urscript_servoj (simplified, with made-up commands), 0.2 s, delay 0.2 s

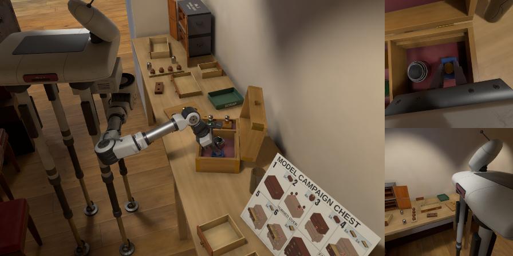R joints 100 86 -75 119 -97 76 21, 667 -279 81, 51 -1 -86, -3 -100 0, 23. Torso joints 535. Base. Camera 528 -1423 1115, 2 79 -62, 100 -5 -3
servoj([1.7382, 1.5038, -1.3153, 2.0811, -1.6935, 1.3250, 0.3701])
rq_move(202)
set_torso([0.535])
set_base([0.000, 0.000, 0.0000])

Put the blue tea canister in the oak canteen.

servoj([1.7437, 1.4910, -1.3340, 2.0887, -1.7121, 1.3140, 0.3708])
rq_move(253)
